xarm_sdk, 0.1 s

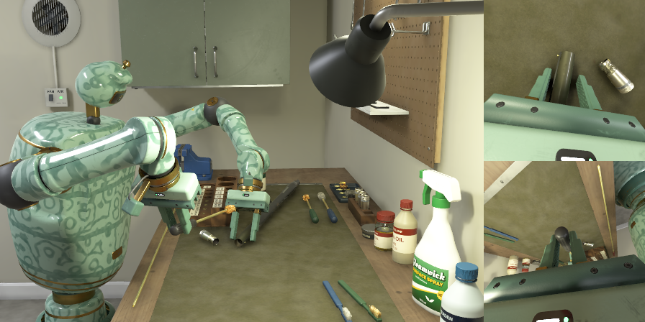R 532 -425 1078, 3 49 -87, -100 5 0, 19. L 552 -31 919, -2 -50 -87, -100 7 -1, 45. Base. Camera 892 -1304 1397, -25 95 -20, 97 26 -1
right.set_servo_cartesian([532.1, -425.3, 1077.9, -179.8, 29.3, -93.0])
right.set_gripper_position(147)
left.set_servo_cartesian([551.6, -30.6, 918.7, -179.3, -30.0, -94.2])
left.set_gripper_position(348)
base.move(0.0, 0.0, 0.0)

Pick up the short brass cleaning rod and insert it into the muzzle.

right.set_servo_cartesian([532.1, -425.3, 1078.1, -179.8, 29.5, -93.0])
right.set_gripper_position(0)
left.set_servo_cartesian([551.2, -30.4, 919.1, -178.8, -30.1, -94.5])
left.set_gripper_position(39)
